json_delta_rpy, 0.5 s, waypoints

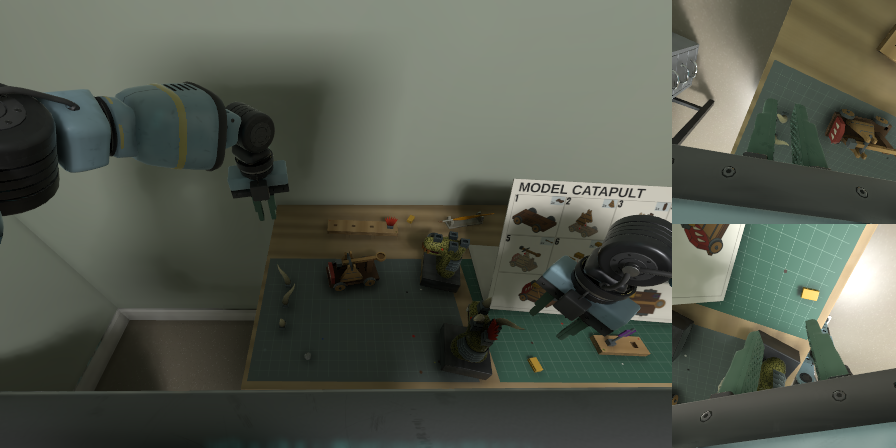R 324 -387 134, 1 1 -100, -84 -54 -1, 42. L 560 149 173, 0 0 -100, 19 -98 -1, 15. Base. Camera 88 -1 643, 68 0 -73, -1 -100 0

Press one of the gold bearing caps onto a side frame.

{"right": {"position": {"x": -27.7, "y": -20.6, "z": -80.9}, "rotation": {"roll": 0.0, "pitch": 0.2, "yaw": -23.9}}, "left": {"position": {"x": 0.3, "y": 0.0, "z": -0.1}}, "base": {"forward": 0.0, "left": -0.1, "turn_left": 0.0}}
